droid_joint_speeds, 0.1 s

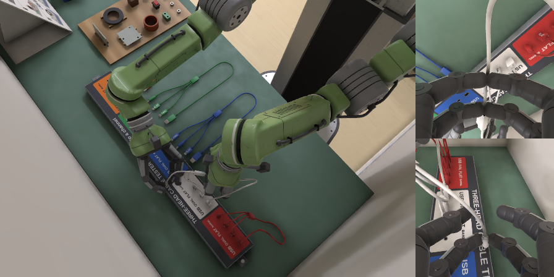R joints 12 9 47 30 85 -91 24, 648 -107 80, 36 76 -54, 93 -36 9, 25, tips 18 -20 147, 18 21 147, -18 10 147, -18 -10 147. L joints -21 17 47 47 136 133 5, 576 -18 130, 6 -11 -99, 85 52 0, 0, tips 18 8 131, 18 -5 132, -18 -7 132, -18 6 132. Torso joints 724. Base. Camera 802 66 980, -32 -17 -93, -61 79 6

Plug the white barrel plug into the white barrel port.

[-0.05, -0.45, 0.26, 0.19, 0.15, -0.07, 0.21, 0.80, 0.000, 0.000, 0.000, 0.000, 0.000, 0.000, 0.000, 0.000, 0.000, 0.000, 0.000, 0.000, 0.17, -0.15, 0.09, 0.07, -0.01, 0.03, -0.19, 1.00, 0.000, 0.000, 0.000, 0.000, 0.000, 0.000, 0.000, 0.000, 0.000, 0.000, 0.000, 0.000, 0.000, 0.000, 0.000, 0.00]
